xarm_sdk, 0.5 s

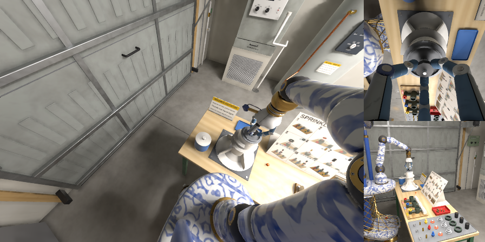R 420 58 990, 0 0 -100, 88 -48 0, 26, tips 0 -21 146, 19 10 146, -18 10 146. Base. Camera 0 190 1483, 48 31 -82, 54 -84 0
arm.set_servo_cartesian([420.0, 58.2, 989.6, -179.8, 0.1, 61.3])
arm.set_gripper_position(156)
arm.move_thumb(0.0, -20.9, 145.6)
arm.move_index(19.1, 10.1, 145.7)
arm.move_middle(-17.8, 10.3, 145.7)
base.move(0.0, 0.0, 0.0)

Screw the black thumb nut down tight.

arm.set_servo_cartesian([420.9, 58.8, 990.3, -179.8, 0.0, 38.3])
arm.set_gripper_position(69)
arm.move_thumb(0.0, -4.2, 137.6)
arm.move_index(-3.8, -1.1, 133.5)
arm.move_middle(4.0, -1.3, 132.8)
base.move(0.0, -0.1, 0.0)
